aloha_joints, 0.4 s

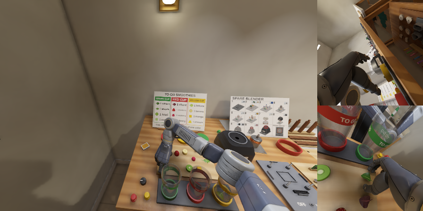R joints 1 70 -71 46 96 -106 -114, 463 1 33, 0 -1 -100, -94 34 -1, 47, tips 15 16 124, 24 78 125, 6 78 125, -10 41 66, -21 39 59. L joints -51 22 -53 83 -61 -69 -4, 281 -256 66, 98 1 -18, -1 100 0, 96, tips 15 12 123, 21 -106 124, 4 -106 125, -13 -107 122, -27 -102 104. Torso joints 608. Base. Camera 124 7 614, 86 8 -50, 9 -100 0
[-0.894, 0.384, -0.929, 1.453, -1.068, -1.203, -0.073, 1.00, 0.015, 0.012, 0.123, 0.021, -0.106, 0.124, 0.004, -0.106, 0.125, -0.013, -0.107, 0.122, -0.027, -0.102, 0.104, 0.020, 1.220, -1.240, 0.802, 1.667, -1.844, -1.989, 0.49, 0.015, 0.016, 0.124, 0.024, 0.078, 0.125, 0.006, 0.078, 0.125, -0.010, 0.041, 0.066, -0.021, 0.039, 0.059, 0.608, 0.000, 0.000, 0.000]

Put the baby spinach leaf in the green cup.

[-0.894, 0.384, -0.929, 1.452, -1.068, -1.203, -0.073, 1.00, 0.015, 0.012, 0.123, 0.021, -0.106, 0.124, 0.004, -0.106, 0.125, -0.013, -0.107, 0.122, -0.028, -0.104, 0.102, 0.020, 1.212, -1.242, 0.797, 1.660, -1.837, -1.998, 0.18, 0.015, 0.031, 0.124, 0.024, 0.063, 0.125, 0.006, 0.064, 0.125, -0.010, 0.041, 0.066, -0.021, 0.039, 0.059, 0.608, 0.000, 0.000, 0.000]
